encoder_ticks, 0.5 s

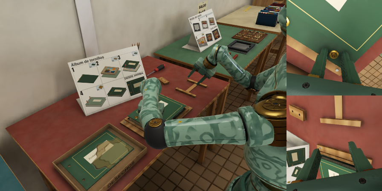R joints 41 21 -26 121 78 -140 -10, 523 -174 954, 51 8 -85, -84 -16 -52, 54. L joints 81 37 -81 89 110 -106 -161, 532 198 874, 0 0 -100, -91 -41 0, 26. Torso joints 300. Base. Camera 61 764 1554, 55 -61 -57, -75 -66 -3
2517,2281,1756,3420,2938,458,1940,54,2970,2468,1122,3061,3296,844,214,26,300,0,0,2048

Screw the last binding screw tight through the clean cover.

2517,2281,1756,3420,2938,458,1939,54,3004,2472,1083,3063,3311,868,590,26,300,0,0,2048
